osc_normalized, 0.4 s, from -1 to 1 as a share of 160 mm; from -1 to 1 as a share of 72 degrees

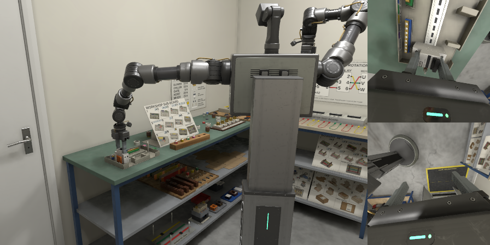R 418 -266 530, 0 1 -100, 90 -44 0, 110. L 180 774 77, 0 1 -100, -55 -83 -1, 44. Base. Camera -1279 225 635, 96 12 -25, 12 -99 -1

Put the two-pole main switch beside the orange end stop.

[0.010, 0.040, 0.018, -0.004, 0.001, 0.000, -1.00, 0.000, 0.000, 0.030, 0.000, 0.000, 0.000, 0.37, 0.000, 0.000, 0.000]
